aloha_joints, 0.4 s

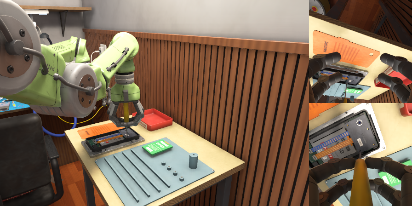R joints -36 19 27 57 132 131 -161, 491 105 894, 0 0 -100, 86 -51 0, 11, tips 19 -13 131, 18 13 131, -18 5 129, -18 -5 130. L joints 30 -3 60 40 158 130 -60, 505 324 896, 9 -41 -91, 98 22 0, 60, tips 18 38 139, 18 -38 139, -18 -38 138, -18 38 138. Torso joints 768. Base. Camera 116 -478 1218, 61 72 -34, 76 -65 0
[0.520, -0.048, 1.046, 0.691, 2.753, 2.264, -1.045, 0.47, 0.018, 0.038, 0.139, 0.018, -0.038, 0.139, -0.018, -0.038, 0.138, -0.018, 0.038, 0.138, -0.635, 0.337, 0.479, 1.003, 2.304, 2.294, -2.804, 0.08, 0.019, -0.013, 0.131, 0.018, 0.013, 0.131, -0.018, 0.005, 0.129, -0.018, -0.005, 0.130, 0.768, 0.000, 0.000, 0.000]

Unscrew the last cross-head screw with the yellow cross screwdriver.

[0.519, -0.048, 1.046, 0.692, 2.753, 2.264, -1.045, 0.34, 0.018, 0.027, 0.131, 0.018, -0.027, 0.131, -0.018, -0.027, 0.130, -0.018, 0.027, 0.130, -0.634, 0.328, 0.519, 1.003, 2.268, 2.348, -2.834, 0.00, 0.018, -0.005, 0.125, 0.018, 0.001, 0.124, -0.018, -0.005, 0.123, -0.018, 0.006, 0.123, 0.768, 0.000, 0.000, 0.000]
